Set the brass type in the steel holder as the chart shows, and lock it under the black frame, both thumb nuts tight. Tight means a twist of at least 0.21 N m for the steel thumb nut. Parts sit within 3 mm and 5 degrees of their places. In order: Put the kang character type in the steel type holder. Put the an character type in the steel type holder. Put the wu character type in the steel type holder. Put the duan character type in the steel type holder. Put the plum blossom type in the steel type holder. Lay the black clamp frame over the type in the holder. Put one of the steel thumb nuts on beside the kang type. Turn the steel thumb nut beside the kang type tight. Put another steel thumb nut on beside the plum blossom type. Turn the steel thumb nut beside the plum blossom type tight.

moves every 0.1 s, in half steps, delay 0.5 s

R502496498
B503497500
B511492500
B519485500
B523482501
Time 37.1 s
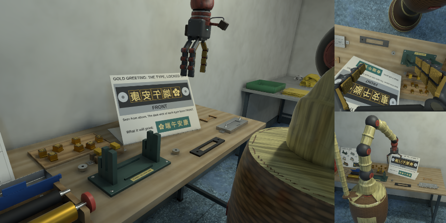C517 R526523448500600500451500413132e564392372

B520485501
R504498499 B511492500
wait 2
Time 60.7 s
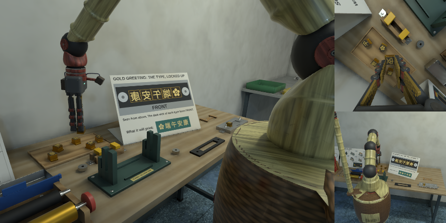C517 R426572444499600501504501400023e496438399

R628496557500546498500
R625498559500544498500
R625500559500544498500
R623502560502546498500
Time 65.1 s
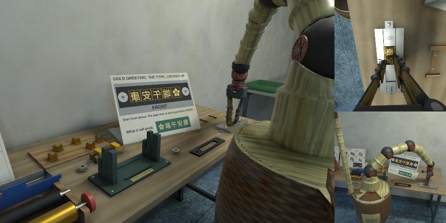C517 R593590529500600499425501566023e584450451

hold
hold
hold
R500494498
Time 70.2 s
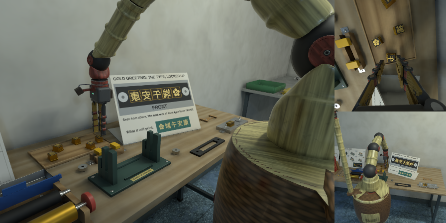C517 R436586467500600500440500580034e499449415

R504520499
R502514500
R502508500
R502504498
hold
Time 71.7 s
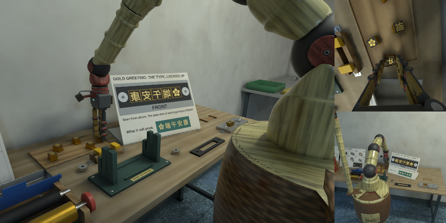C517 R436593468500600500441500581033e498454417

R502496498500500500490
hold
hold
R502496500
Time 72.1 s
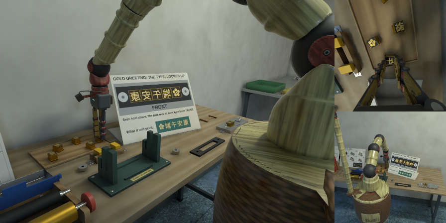C517 R436592468500600500441500581023e498454417

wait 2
R502484498
R503470493500498500500
R509444486502494500500
R521426475502492500500
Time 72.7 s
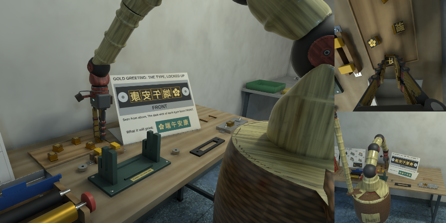C517 R436592468500600500441500581023e498454417

R543412462500492500500
R570416453498492500500
R597430465498494500500
R612444487498496498500
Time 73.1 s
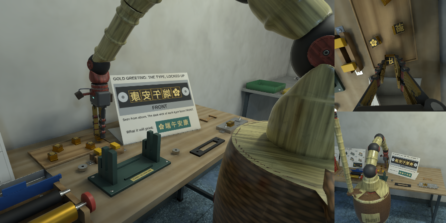C517 R437588467500600500440500580023e499449415

R620462518
R621476542498498498500
R620486556498496498500
R618488565
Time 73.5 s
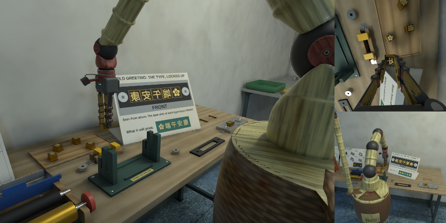C517 R447573460499600501436498577023e506435409

R616490567
R614490568
R614492568
R613494570502498498500
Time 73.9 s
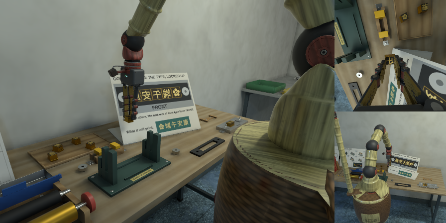C517 R471566464499600500434499575023e521423409

R613500570
R614502568
R616506565
R616506565502498500500
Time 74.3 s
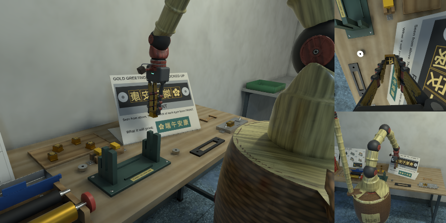C517 R494565478499600499433500575023e533420415

R617510561
R619512559502498498500
R620514556502498498500
R620512556
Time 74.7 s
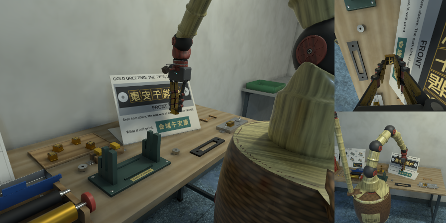C517 R518565492499600499433500574023e544421422

R620514556502498498500
R620516556502496498500
R618516557
R617516559502496500500
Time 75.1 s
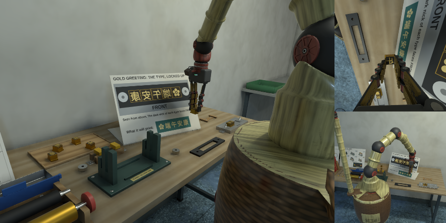C517 R545569506499600499432500573023e559426432

R615522562502494500500
R611528560502494500500
R593532552502494498500
R572536542502494498500
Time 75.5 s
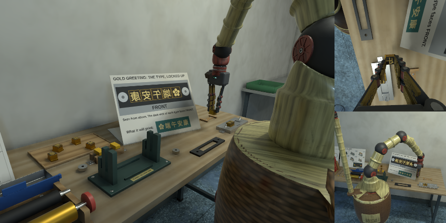C517 R569573518499600499430500572023e572433440

R544532525
R523524513
R509510502
R504500499
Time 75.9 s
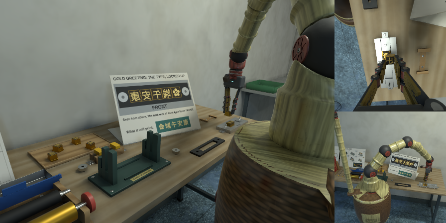C517 R589578529499600499428500569023e581441446

hold
hold
hold
hold
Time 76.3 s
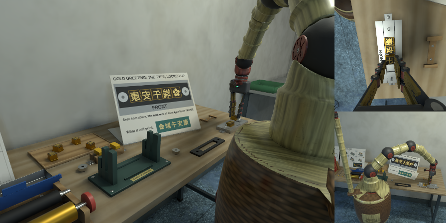C517 R597584534500600499426501568023e586451451

R499496496
R499494496
R499494496
hold
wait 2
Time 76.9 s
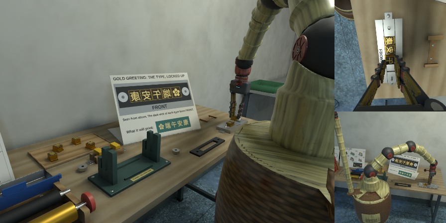C517 R598585534500600499426500568023e587451451

R500498498500498500500
R500500498500496500500
R500506498
R499510496
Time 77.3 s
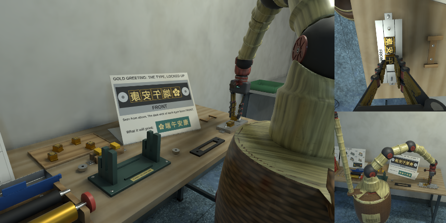C517 R597584534500600499426500568023e586451451

R499512496
R499512496
R499510496
R499510494
R501506496
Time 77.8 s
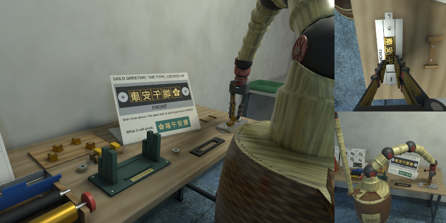C517 R597586534500600499425501566023e586452451

R501506496
R502504498
hold
R501502496
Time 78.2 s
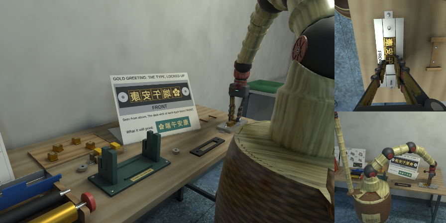C517 R597589534500600499425501566023e586454452

hold
hold
R501502496500500500511
hold
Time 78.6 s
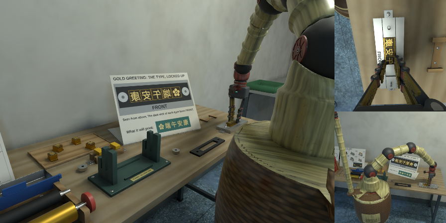C517 R597591534500600499425500566023e586455453

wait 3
R500496498
hold
hold
R499490496
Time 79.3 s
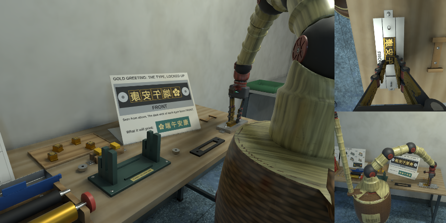C517 R597591534500600499425501566028e586456453

R499478496
R490460492500496500500
R478442484500494500500
R453436469502494500500
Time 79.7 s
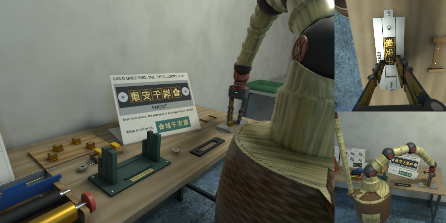C517 R597592534500600499425501566034e586456453

R427444452500494500500
R405456438500492500500
R394468432498492500500
R389478429498494500500
